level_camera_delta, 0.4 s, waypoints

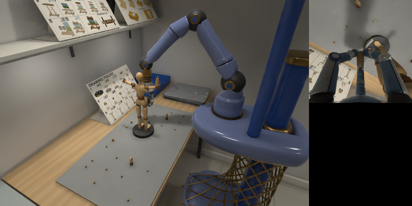R -55 561 963, 0 100 0, -32 0 -95, 13, tips 0 -15 146, 13 7 146, -12 7 145. Base. Camera 1514, -1 50 87, 100 3 0

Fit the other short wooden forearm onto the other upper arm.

R480382493499478498487t500509495i488493493m511493494
